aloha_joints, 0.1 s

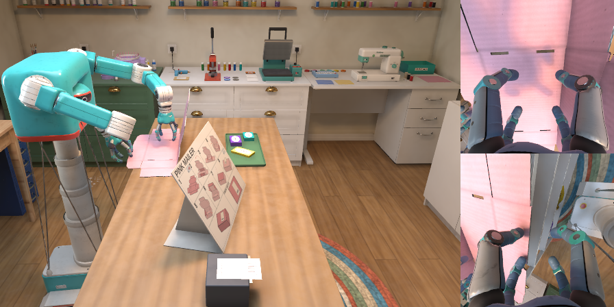R joints 66 21 -99 128 -148 94 164, 252 -48 3, 44 6 -89, -71 64 -30, 59, tips 0 -36 123, 36 0 123, 0 36 123, -36 0 123. L joints 72 24 -74 80 -104 84 110, 442 53 50, 1 0 -100, 76 66 0, 79, tips 0 46 124, 46 0 123, 0 -46 123, -46 0 123. Torso joints 501. Base. Camera 565 -1668 773, 10 90 -43, 99 -10 1
[1.261, 0.410, -1.284, 1.391, -1.808, 1.470, 1.921, 0.62, 0.000, 0.046, 0.124, 0.046, 0.000, 0.123, 0.000, -0.046, 0.123, -0.046, 0.000, 0.123, 1.158, 0.364, -1.722, 2.226, -2.575, 1.639, 2.865, 0.47, 0.000, -0.036, 0.123, 0.036, 0.000, 0.123, 0.000, 0.036, 0.123, -0.036, 0.000, 0.123, 0.501, 0.000, 0.000, 0.000]

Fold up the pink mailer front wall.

[1.250, 0.405, -1.291, 1.381, -1.818, 1.458, 1.916, 0.63, 0.000, 0.046, 0.124, 0.047, 0.000, 0.123, 0.000, -0.047, 0.123, -0.047, 0.000, 0.123, 1.157, 0.364, -1.722, 2.224, -2.574, 1.637, 2.864, 0.47, 0.000, -0.037, 0.123, 0.037, 0.000, 0.123, 0.000, 0.037, 0.124, -0.037, 0.000, 0.123, 0.501, 0.000, 0.000, 0.000]
